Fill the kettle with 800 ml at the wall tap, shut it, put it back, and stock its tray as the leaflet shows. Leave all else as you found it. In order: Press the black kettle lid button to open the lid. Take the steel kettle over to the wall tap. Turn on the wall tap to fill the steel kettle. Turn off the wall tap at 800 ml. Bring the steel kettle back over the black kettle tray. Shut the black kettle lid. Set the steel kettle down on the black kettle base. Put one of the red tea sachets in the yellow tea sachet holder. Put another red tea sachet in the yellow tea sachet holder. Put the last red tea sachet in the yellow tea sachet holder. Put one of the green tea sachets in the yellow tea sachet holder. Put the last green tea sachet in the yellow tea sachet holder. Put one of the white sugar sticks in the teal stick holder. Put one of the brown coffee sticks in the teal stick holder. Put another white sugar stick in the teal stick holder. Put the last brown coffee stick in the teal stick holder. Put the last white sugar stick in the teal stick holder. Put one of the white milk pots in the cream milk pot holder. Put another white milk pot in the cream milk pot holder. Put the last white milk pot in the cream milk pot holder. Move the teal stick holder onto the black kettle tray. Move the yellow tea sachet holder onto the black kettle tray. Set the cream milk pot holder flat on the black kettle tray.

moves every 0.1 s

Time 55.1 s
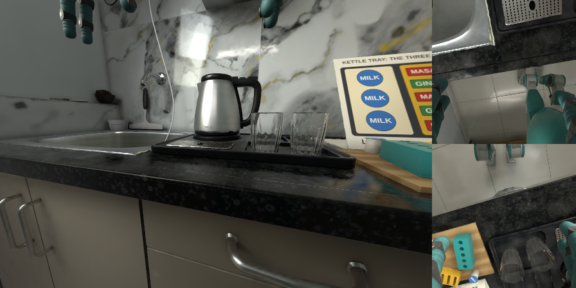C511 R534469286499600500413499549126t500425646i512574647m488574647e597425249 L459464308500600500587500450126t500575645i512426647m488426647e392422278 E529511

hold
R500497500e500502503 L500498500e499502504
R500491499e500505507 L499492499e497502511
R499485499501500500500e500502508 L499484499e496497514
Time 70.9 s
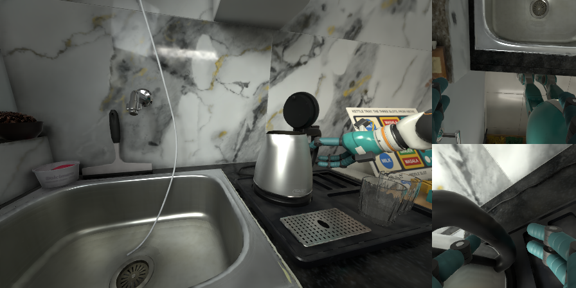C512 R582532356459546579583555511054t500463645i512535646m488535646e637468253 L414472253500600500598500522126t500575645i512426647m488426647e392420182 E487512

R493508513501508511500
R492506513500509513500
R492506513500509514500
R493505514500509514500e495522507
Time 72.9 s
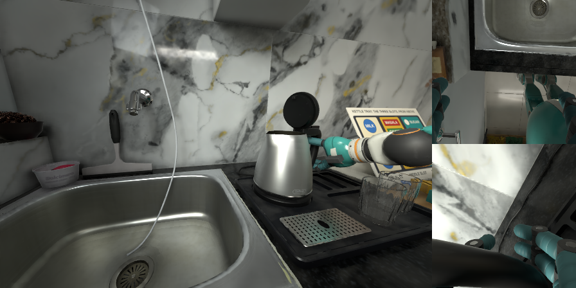C512 R578534366468530590551585489022t500481644i512520646m488520646e635487257 L414472253500600500598500522126t500575645i512426647m488426647e392420182 E487512

R502497501500504504500t500511496i500491497m500491497
R502496502499503505500t500516494i500487496m500487496
R502496501499503505500t500511496i500491498m500491498
R501492501t500488505i500507503m500505503
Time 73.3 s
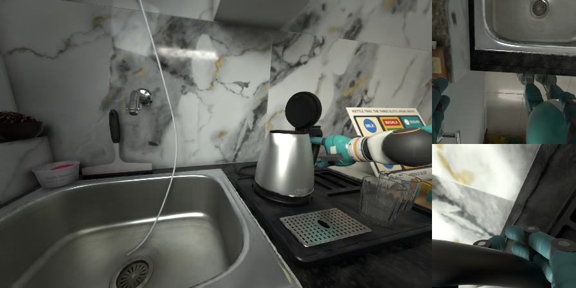C512 R579533367471529591546588486004t500492640i512510643m488518645e635487257 L414472253500600500598500522126t500575645i512426647m488426647e392420182 E487512

R499488500500501502500t500482507m500505503
R499485500t500482506
R500485499t500488502
R500487500t500493501m500496500
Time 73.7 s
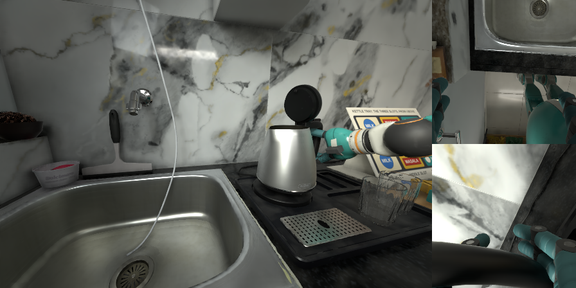C512 R579527367472528592546588487032t500473647i512519646m488525648e636484257 L414472253500600500598500522126t500575645i512426647m488426647e392420182 E487512

R500489500t500497500m500495499
R500491499t500501499
R500493499t500509497i500497499m500492497
R500497499t500514496i500493498m500490497
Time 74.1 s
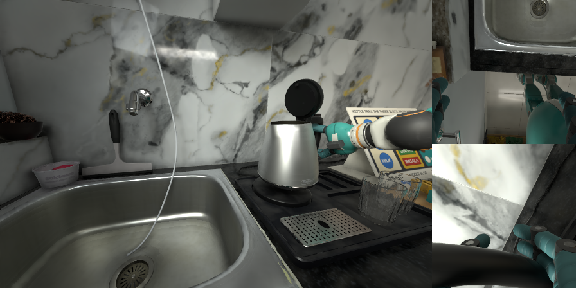C512 R578524367472528592546588487026t500478645i512518646m488523647e636481256 L414472253500600500598500522126t500575645i512426647m488426647e392420182 E487512

R500497499498500503500t500517495i500490497m500486496
R500497499497500503500t500510496i500493498m500489497
Rt500502499i500499500m500492498
Rt500497501i500503501m500494499
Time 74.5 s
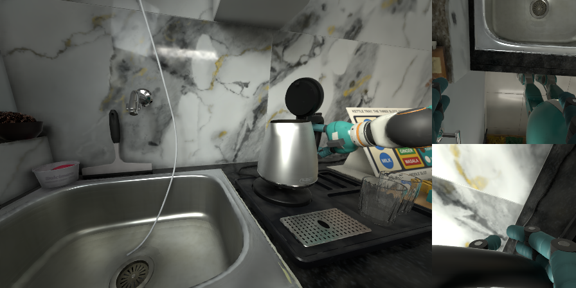C512 R578523367472529592545588487011t500488642i512511644m488522646e636480256 L414472253500600500598500522126t500575645i512426647m488426647e392420182 E487512

Rt500495502i500505501m500495499
R499500500498500503500t500494502i500505501m500496499
R498500499t500495502i500504502m500497500 B500498500
R497499498i500503501 B500496500
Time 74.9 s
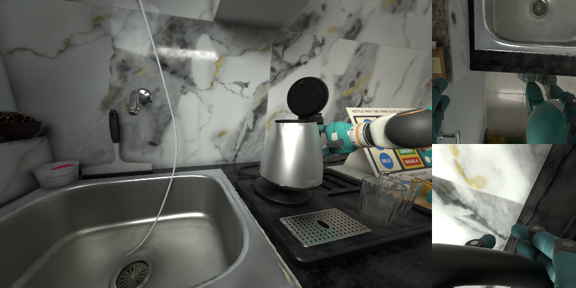C512 R578524367471528591544589486022t500481644i512517646m488523647e636481257 L414472253500600500598500522126t500575645i512426647m488426647e392420182 E487512

R496498498t500501500i500499500m500494499 B500495500
R494499498i500499500 B500494500
R491499497t500501500m500494499 B500492500
R490499497 B500490500
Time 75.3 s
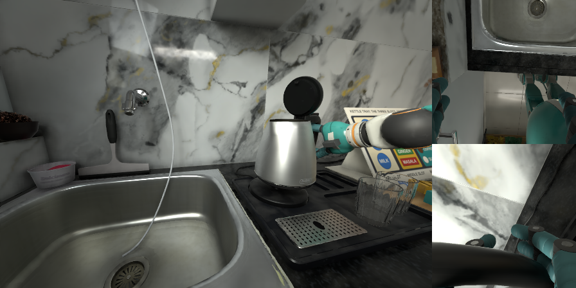C512 R575523366471528592544589486021t500482644i512517646m488524647e635481257 L414472253500600500598500522126t500575645i512426647m488426647e392420182 E487512

R490500497t500499500i500501500m500495499 B500489500
R489499497t500498500 B500488500
R487499496i500502500m500496499 B500487500
R486499496t500499500i500501500m500495499 B500486500
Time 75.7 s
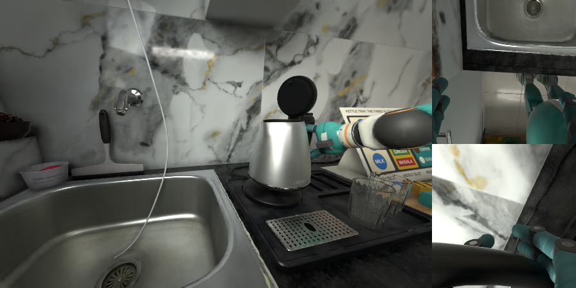C512 R569524365471528591544589486024t500480645i512518646m488524647e633482259 L414472253500600500598500522126t500575645i512426647m488426647e391420182 E487512

R485499496t500503499i500498499m500493498 B500485500
R485498496t500506499i500495499m500490498 B500484500
R485499496t500507498m500489498 B500484500
R484499495t500505499i500497499m500490498 B500484500
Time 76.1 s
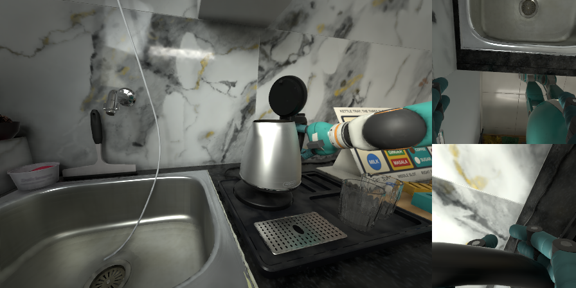C512 R563524364471528592544589486018t500484644i512514645m488524647e632484262 L414472253500600500598500522126t500575645i512426647m488426647e392420182 E487512

R484498495t500501500i500500499m500492499 B500484500
R485499496t500498501i500502501m500493499 B500484500
R485499496t500496501i500504501m500494499 B500484500
R485499496t500496501i500504501m500494499 B499485500
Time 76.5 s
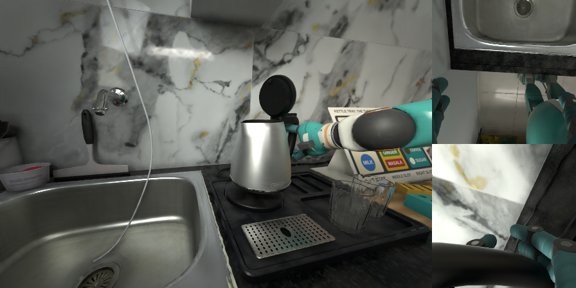C512 R556524362471528592544589486021t500482644i512516645m488525647e629486264 L414472253500600500598500522126t500575645i512426647m488426647e391420182 E487512

R486499496t500497501i500503501m500495499 B499486500
R486498496t500499500m500494499 B500487500
R487498497t500502499i500498499m500492498 B500488500
R489499497t500503499 B500489500
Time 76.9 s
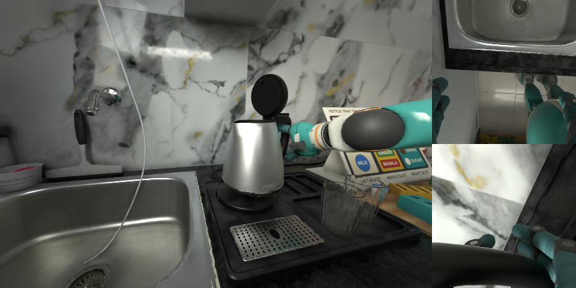C512 R550524361471528592544589486022t500481644i512517646m488524647e627488267 L414472253500600500598500522126t500575645i512426647m488426647e391420182 E487512

R491499497t500503499i500497499m500492498 B500490500
R492498497t500504499i500497499m500491498 B500492500
R493498498i500498500 B500494500
R494498498i500499500 B500495500
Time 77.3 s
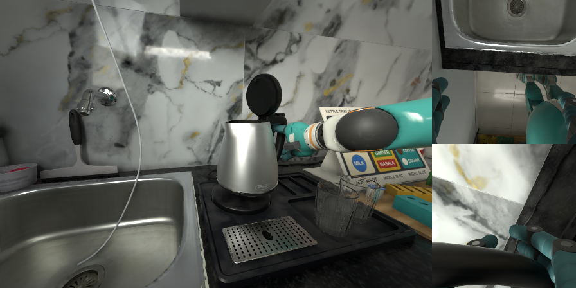C512 R547523360471528592544589486017t500484643i512514645m488524646e626490269 L414472253500600500598500522126t500575645i512426647m488426647e392420182 E487512

Rt500501500i500501500m500492498 B500496500
R499499499t500499501i500502501m500493499
Rt500498501m500494499
Rt500498501i500502501
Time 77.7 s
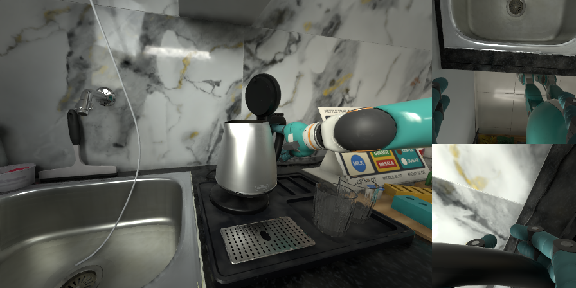C512 R546523360471528592544589486020t500483644i512516646m488524646e626490269 L414472253500600500598500522126t500575645i512426647m488426647e392420182 E487512

Rt500498500i500502500m500494499
Rt500498500i500502500m500495499
hold
Rt500502500i500499500m500493499
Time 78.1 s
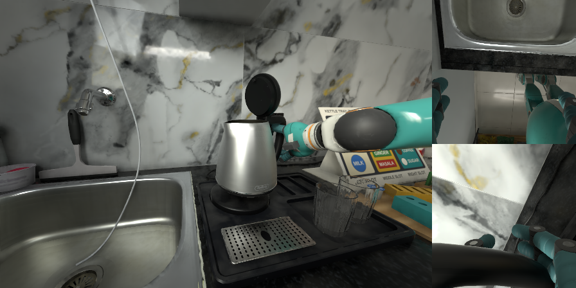C512 R546523360471528592544589486022t500481644i512517646m488524646e626490269 L414472253500600500598500522126t500575645i512426647m488426647e392420182 E487512

Rt500505498i500496499m500490498
Rt500507498i500494499m500489498
Rt500505499i500496499
Rt500501500i500499500m500491498
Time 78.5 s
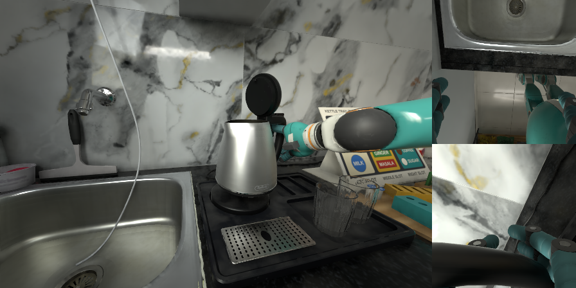C512 R546523360471528591544589486015t500486643i512513645m488524646e626490269 L414472253500600500598500522126t500575645i512426647m488426647e392420182 E487512

Rt500498501i500502501m500493499
Rt500496501i500504501m500494499 L498500500501499499500
Rt500496501i500504501m500495499 L496499502502498498500
Rt500497501i500504500 L494498503504497496500e495505495
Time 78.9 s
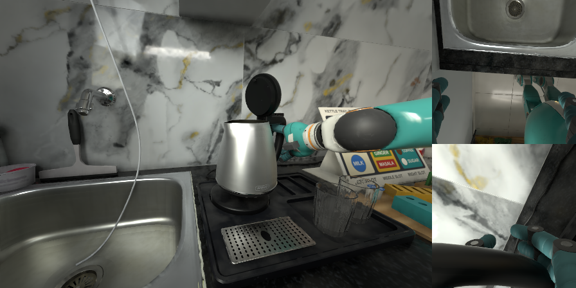C512 R546524360471528591544589486021t500481644i512516646m488524647e626490269 L413472254502600502597498524126t500575645i512426647m488426647e391421181 E487512

Ri500502500 L491498505505497495500e493508493
Rt500502500i500499500m500493499 L489498506506496493500e491511493
Rt500505498i500496499m500491498 L487499508507495492500e488515493
Rt500506498m500490498 L486498510508494491500e487516492
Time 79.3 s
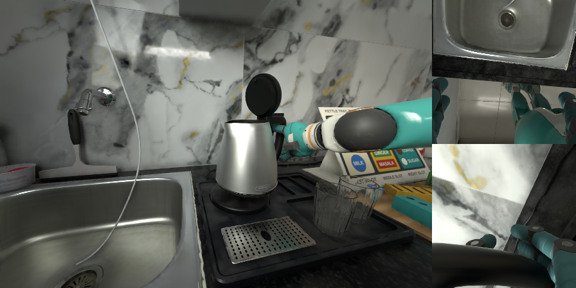C512 R546523360471528592544589486019t500483644i512515645m488524646e626490269 L408471257513598513594484529126t500575645i512426647m488426647e387426178 E487512

Rt500503499m500491498 L484499512508494489500e486519494
Rt500501500i500500499 L484501514509494488500e485522496
Rt500499501i500501501m500493499 L484503517509494488500e483525499
Rt500498501i500502501 L485503520509494487500
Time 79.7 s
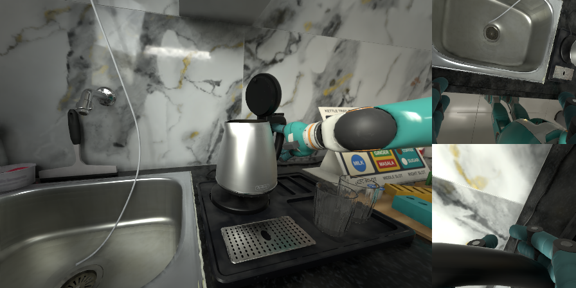C512 R546523360471528592544589487018t500484644i512515645m488524646e626490269 L402471265529592527586463534126t500575645i512426647m488426647e380436177 E487512

Rt500498501i500502501m500494499 L486506522509495486500e483528507
Rt500498500i500502500 L489510526508496486500e484529511
Rt500498500m500494499 L494510531507497487500e485525516
L498511534506497487500e488525521
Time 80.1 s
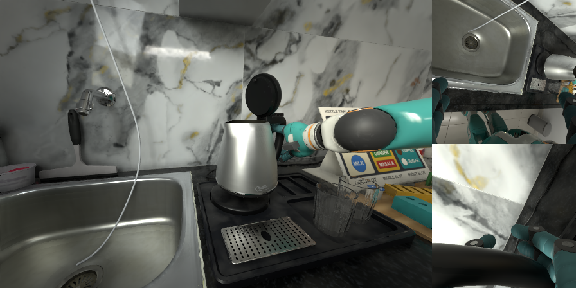C512 R546523360471528592544589486021t500481644i512517645m488524647e626490269 L399475275543582537576445533126t500575645i512426647m488426647e373448181 E487512

Rt500502500i500499500m500493499 L503512539506498487500e489526528
Rt500505499i500496499m500490498 L508515539505499489500e492522530
Rt500507498i500495499m500489498 L514512540504500491500e496515531
Rt500504499i500497499 L519512541503501492500e499511536
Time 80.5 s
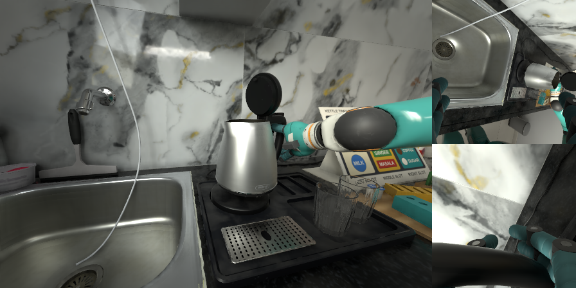C512 R546523360471529591544589486016t500485643i512513645m488524647e626490270 L404480295558570543564429530126t500575645i512426647m488426647e369457195 E487512

Rt500501500i500501500m500491498 L524512542502502494500e502508539
Rt500497501i500503501m500493499 L527509541502502497500e506502540
Rt500496501i500504501m500494499 L530510539502503499500e509498540
Rt500496501i500504501m500495499 L531507537502503500500e511495537
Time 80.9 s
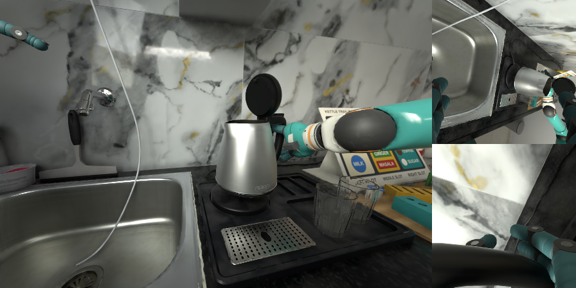C512 R546524360471528592544589486020t500482644i512516645m488524647e626490269 L417485313563566541562426525126t500575645i512426647m488426647e372459213 E487512

L531506533501502502500e513492535
Rt500501500i500500501m500493499 L530504530501502504500e515488532
Rt500504499i500497499m500491498 L528501527502502505500e517484529
Rt500506499i500495499m500490498 L526502524502502506500e517485526
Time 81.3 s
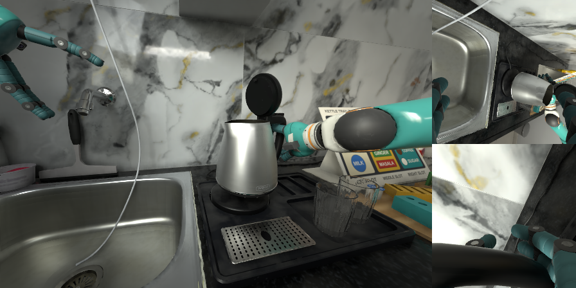C512 R546523360471528592544589486020t500483644i512516645m488524647e626490269 L430487326560569540567429521126t500575645i512426647m488426647e379454228 E487512

Rt500504499i500497499 L522499521502501507500e517485522
Rt500501500i500499500m500492499 L519499518502501507500e516485518
Rt500498500i500502500m500493499 L516496515503501506500e515485514
Rt500497501i500503501m500494499 L513498512502500505500e513487512
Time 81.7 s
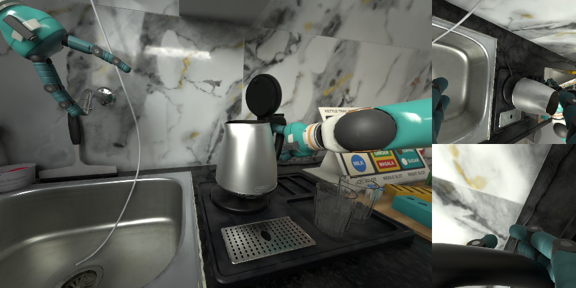C512 R546524360471528592544589486019t500483644i512515645m488524647e626490269 L438486334554574541575436517126t500575645i512426647m488426647e386448237 E487512

Rt500496501i500504501m500495499 L510496510502500505500e512488509
L507500507501500504500e509492507
Rt500499500m500494499 L505496505502500503500e506493504
Rt500502500i500499500m500493499 L503500503e504496503
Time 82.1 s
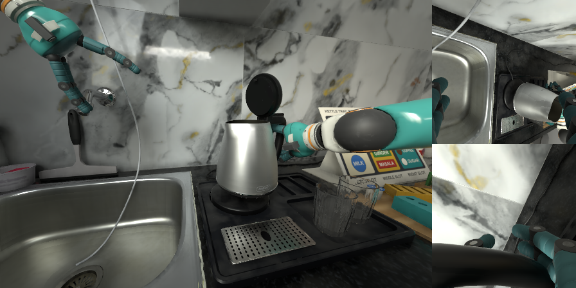C512 R546524360471528591544589486023t500481644i512518646m488524647e626490269 L441486337550575543578439516126t500575645i512426647m488426647e390444240 E487512

Rt500504499i500497499m500491498 L501499501
Rt500504499
Rt500502499
Rt500499500i500501500m500493499
Rm500494499
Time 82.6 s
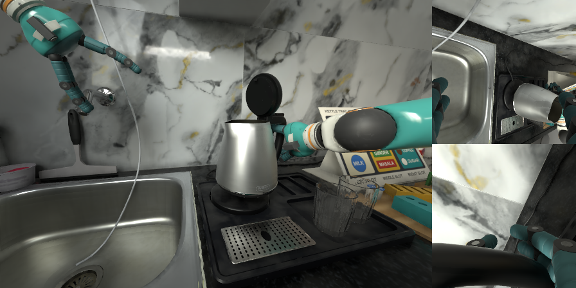C512 R546523360471528592544589486019t500483644i512515645m488524647e626490269 L441485337550575543578440516126t500575645i512426647m488426647e391443240 E487512

B500504500
Rm500493499 B501510500
Rt500502500i500499500m500492499 B501516500
B502523499
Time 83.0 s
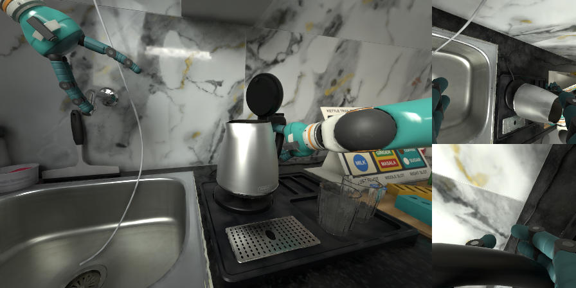C512 R546524360471528591544589486020t500482644i512516645m488524647e625490269 L441485337550576543578440516126t500575645i512426647m488426647e390443240 E487512

B502528499
Rt500501500 B503531499
Rt500499500i500501500m500493498 B503533500
Rt500498501i500502501m500494499 B503533500
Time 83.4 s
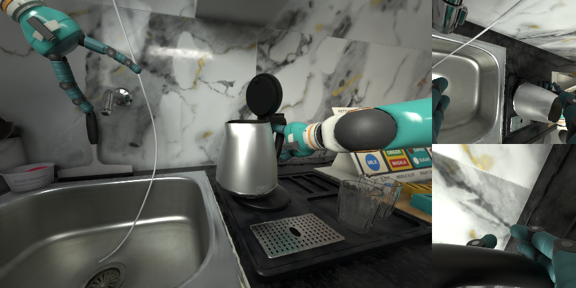C512 R546523360471528592544589486020t500483644i512515645m488524647e626490269 L441485337550575543578440516126t500575645i512426647m488426647e390443240 E487512

Rt500497501i500503501m500495499 B502532499
Rt500499500i500501500m500494499 B502529499
B502525499
B502520500
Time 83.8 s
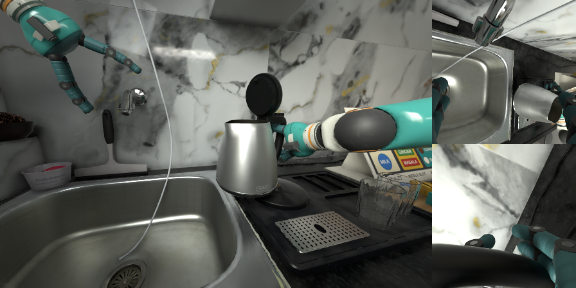C512 R546523360471528592544589486022t500481644i512517646m488524647e626490269 L441485337550575543578439516126t500575645i512426647m488426647e391443240 E487512

Rt500502499i500498499m500492498 B501514500
Rt500504499i500497499m500491498 B500507500
Rt500504499m500491498
Rt500504499i500498500m500490498
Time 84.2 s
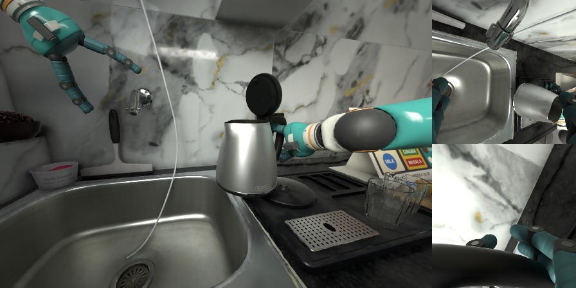C512 R546523360471528592544589486018t500484644i512515645m488524646e626490269 L441485337550575543578439516126t500575645i512426647m488426647e391443240 E487512

Rt500502499m500491498
Rt500501500i500501500m500492498
Rt500498501i500502501m500493499
Rm500494499
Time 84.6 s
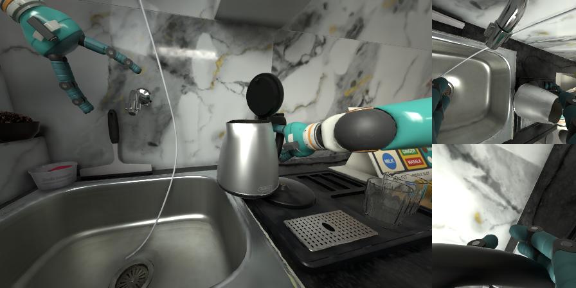C512 R546523360471528592544589486018t500484643i512515645m488524646e626490269 L441485337550575543578439516126t500575645i512426647m488426647e391443240 E487512

Rt500498501i500502501
Rt500498500m500494499
hold
Rt500499500i500501500
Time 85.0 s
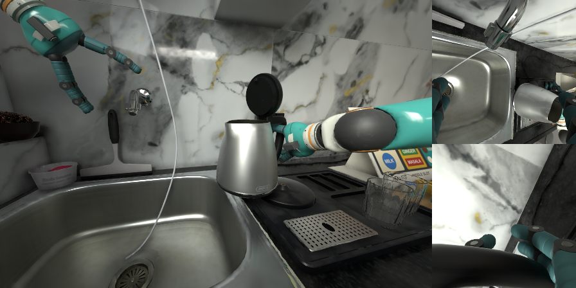C512 R546524360471528592544589486021t500482644i512516646m488524646e626490269 L441485337550575543578440516126t500575645i512426647m488426647e390443240 E487512

R496498501498502502500t500501500i500499500m500493499 L500500500502499503500t500492500i500509500m500509500
R490498505497506502500t500504499i500497499m500491498 L502499502505497508500t500488500i500512500m500512500
R482499508496511502500 L503498503508496512500t500489500i500511500m500511500
R475500510496515502500 L503498503510496514500t500491500i500511500m500511500
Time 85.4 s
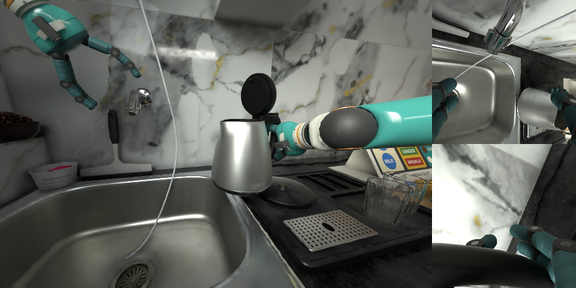C512 R542524362479529593542589481018t500483643i512515645m488523646e620494274 L441485338540577550584447515109t500564646i512438647m488438647e391440239 E487512

R471501510496515502500t500501500i500501500m500493499 L502499504510495515500t500493500i500511500m500511500
R470502509497514502500t500499500m500494499 L502499504510495515500t500494500i500511500m500511500
R467504506497510502500t500498501i500502501 L503498504510495514500t500494500i500511500m500511500
R463508503498505502500m500494499 L503499503510494514500t500494500i500511500m500511500
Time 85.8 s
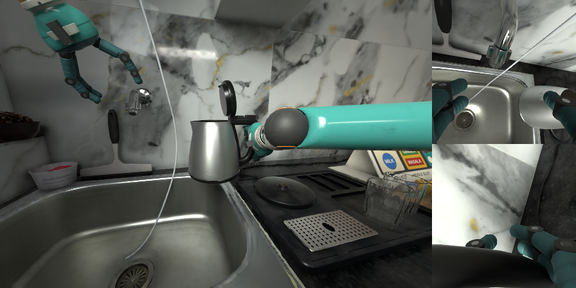C512 R529526366498532595537588471019t500483644i512515645m488524646e601502285 L442485341519574564592464514088t500556646i512450647m488450647e396431237 E487512

R460510500i500501500 L503499503510495515500t500493500i500511500m500511500
R458514497 L503499504510495515500t500492500i500510500m500510500
R458514496 L503499504510495515500t500491500i500505500m500505500
R458515496 L503499504510495515500t500491500i500503500m500503500
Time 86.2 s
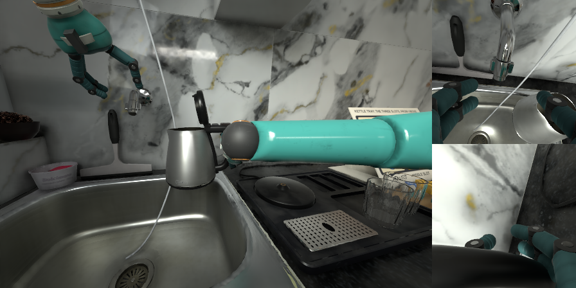C512 R513531366499533595537588470021t500482644i512516645m488524646e583508290 L442484342501567574597481516070t500548646i512461647m488461647e403425239 E487512

R459513496 L502499504509495514500t500491500
R460512496t500501500i500499500m500492499 L502499503508495512500t500500499i500504499m500504499
R464508497 L501500502507497508500t500492498i500510498m500510498
R467507497 L501500501504498505500t500497500i500502500m500502500
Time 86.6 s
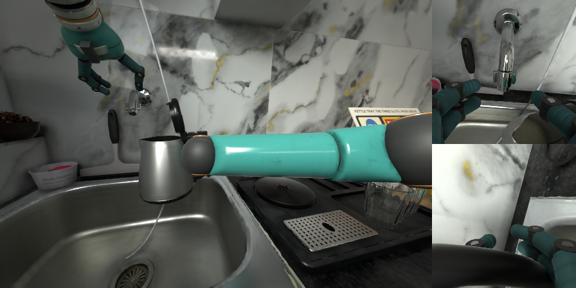C512 R494538365499532595537588470020t500482644i512516645m488524647e566512290 L443484344483554583598498521057t500540645i512466646m488466646e408424243 E487512

R470505497m500493499 L500500500502499503500t500488499i500505500m500505500e506497502
R470503497i500501500m500493499 Lt500501501i500495501m500495501
R474502497t500499500i500502500m500494499
R480501498t500498500
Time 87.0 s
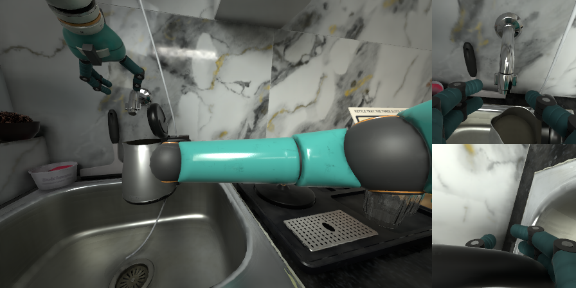C512 R481540364499532595537588470021t500482644i512516645m488525647e553513289 L443483345481552584598500522053t500536646i512466647m488466647e410423243 E487512

R487500499m500494499 Lt500502500
R493500499t500501500i500499500m500493499
R497498499t500505499i500497500m500490498
R499498499t500507498i500495499m500488497
